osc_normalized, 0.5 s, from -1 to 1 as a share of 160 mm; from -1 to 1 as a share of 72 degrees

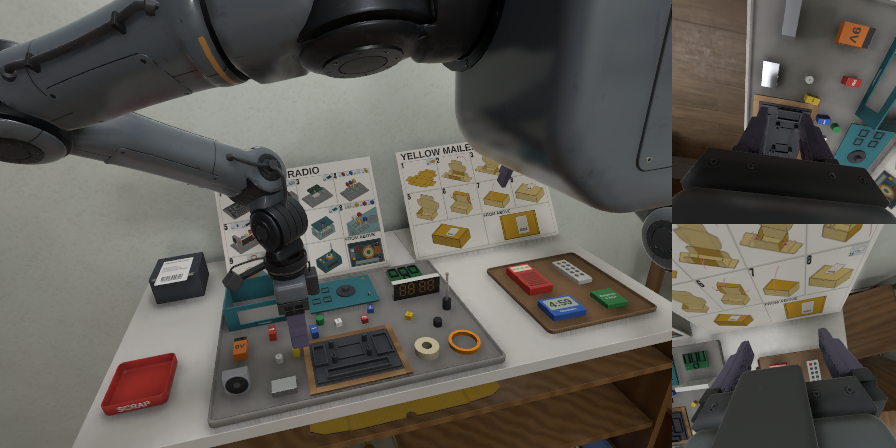R 537 -260 214, 42 0 -91, 0 -100 0, 94. L 275 330 108, 0 0 -100, 100 -1 0, 44. Base. Camera -278 320 557, 90 -12 -42, -18 -98 -10

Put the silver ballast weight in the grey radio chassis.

[0.000, 0.000, 0.000, 0.000, 0.000, 0.000, -1.00, -0.183, 0.245, -0.325, 0.000, 0.000, 0.000, 0.06, 0.000, 0.000, 0.000]
